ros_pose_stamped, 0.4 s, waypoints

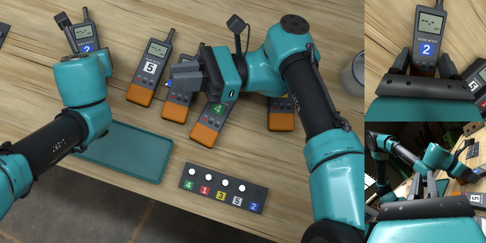R 723 46 188, -26 95 20, 86 32 -40, 12. L 793 247 23, 48 16 -86, 33 -94 1, 67. Camera 491 11 920, 21 2 -98, 11 -99 0
right_pose: {position: {x: 0.7231, y: 0.0464, z: 0.1882}, orientation: {x: -0.482, y: -0.412, z: -0.331, w: 0.699}}
right_gripper: {position: 0.0122}
left_pose: {position: {x: 0.7927, y: 0.2473, z: 0.0234}, orientation: {x: -0.951, y: -0.163, z: -0.258, w: 0.041}}
left_gripper: {position: 0.0666}

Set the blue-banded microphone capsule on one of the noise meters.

right_pose: {position: {x: 0.7231, y: 0.0465, z: 0.1881}, orientation: {x: -0.482, y: -0.412, z: -0.331, w: 0.699}}
right_gripper: {position: 0.0081}
left_pose: {position: {x: 0.7928, y: 0.2480, z: 0.0240}, orientation: {x: -0.951, y: -0.163, z: -0.258, w: 0.041}}
left_gripper: {position: 0.0448}
